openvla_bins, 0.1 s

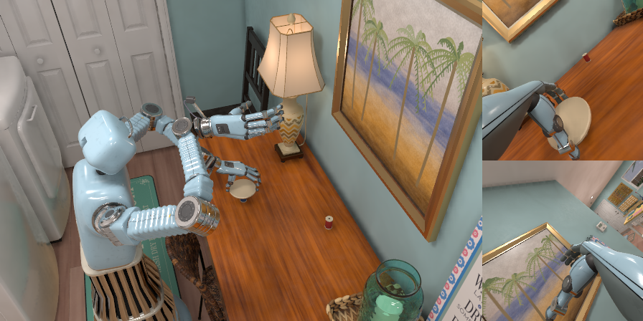R 64 -157 1339, 70 -51 49, 66 23 -71, 108, tips 16 23 126, 25 155 127, 7 155 127, -11 156 122, -28 156 103. L 8 113 1940, 7 75 65, -99 13 -4, 107, tips 17 -24 126, 36 -146 129, 13 -149 128, -11 -155 122, -28 -154 105. Camera 1431, -5 -76 -65

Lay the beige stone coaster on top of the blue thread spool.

128 128 128 128 128 128 255 128 128 128 128 128 128 128 128 128 128 128 128 128 128 128 128 129 129 128 128 128 219 128 128 128 128 128 128 128 128 128 128 128 128 128 128 128
